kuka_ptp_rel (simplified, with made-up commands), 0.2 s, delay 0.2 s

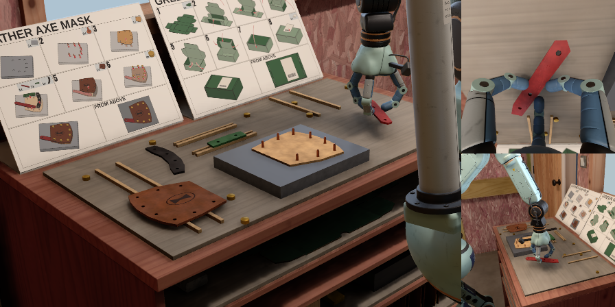R joints 28 32 114 9 26 -93, 375 -213 45, 1 -1 -100, 53 85 0, 29, tips 0 -25 133, 18 11 131, -18 12 132. Torso joints 260. Base. Camera -636 973 630, 72 -57 -40, -63 -77 -4

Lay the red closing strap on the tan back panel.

PTP_REL {A1 -5.86, A2 -2.66, A3 4.33, A4 -2.56, A5 -2.18, A6 20.20}
GRIP(14.3)
